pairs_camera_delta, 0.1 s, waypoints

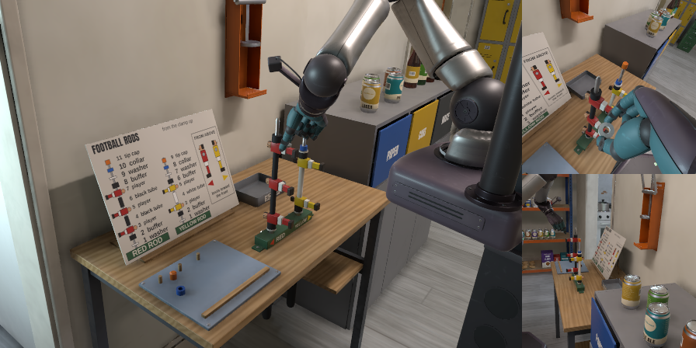R 57 -71 1023, -42 76 50, 36 -36 86, 11, tips 15 28 125, 15 63 126, 7 45 62, -10 43 56, -22 42 51. Base. Camera 652, 4 -91 -41

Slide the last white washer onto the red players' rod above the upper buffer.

position x=+4 y=-42 z=+13 rotation rx=-0.1 ry=+7.2 rz=+3.7 grip=-11 thumb thumb_x=+1 thumb_y=+8 thumb_z=-2 index index_x=+1 index_y=-9 index_z=-2 middle middle_x=+0 middle_y=-1 middle_z=+1 ring ring_x=+0 ring_y=+0 ring_z=+0 little little_x=+0 little_y=+0 little_z=+0 | base forward=+0 left=+0 turn_left=+0.0
